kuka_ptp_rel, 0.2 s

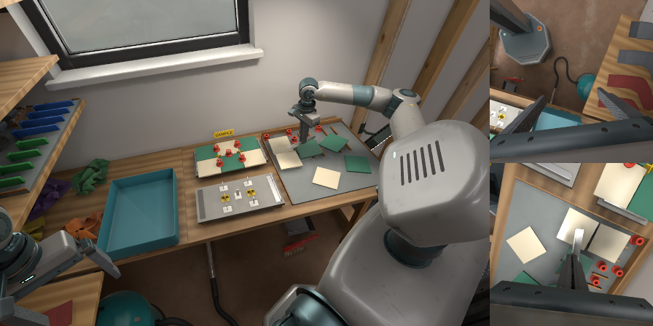R joints 87 64 -79 105 -91 100 -36, 559 -426 131, -1 -5 -100, 97 -23 0, 3. L joints -5 120 16 112 121 -88 27, 435 478 316, 0 0 -100, 0 100 0, 128. Torso joints 607. Base. Camera 88 289 817, 56 -43 -70, -65 -75 -6

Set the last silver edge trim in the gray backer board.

R: PTP_REL {A1 -0.02, A2 -4.80, A3 0.24, A4 0.37, A5 0.11, A6 0.77, A7 13.34}
R: GRIP(0.0)
